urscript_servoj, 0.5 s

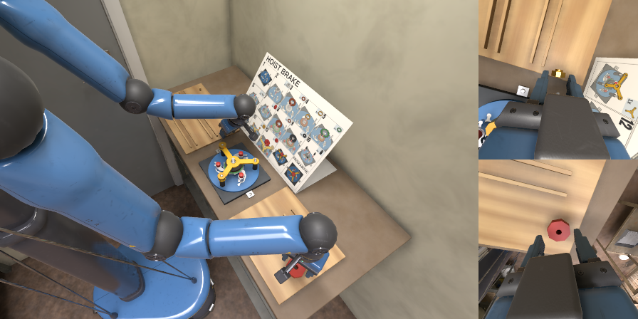R joints 32 10 91 0 -101 -54, 434 -435 65, 0 0 -100, 39 -92 0, 60. L joints -25 25 59 -23 -99 122, 519 103 35, -6 45 -89, 99 14 0, 38. Torso joints 803. Base. Camera 210 -524 790, 30 52 -80, 86 -51 -1
servoj([0.5550, 0.1706, 1.5895, 0.0022, -1.7629, -0.9500]) # right
rq_move(91) # right
servoj([-0.4374, 0.4412, 1.0237, -0.3932, -1.7235, 2.1347]) # left
rq_move(152) # left
set_torso([0.803])
set_base([0.000, 0.000, 0.0000])

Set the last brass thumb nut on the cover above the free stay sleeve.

servoj([-0.4308, 0.4387, 1.0031, -0.3929, -1.6978, 2.1375]) # left
set_base([0.000, 0.000, 0.0001])
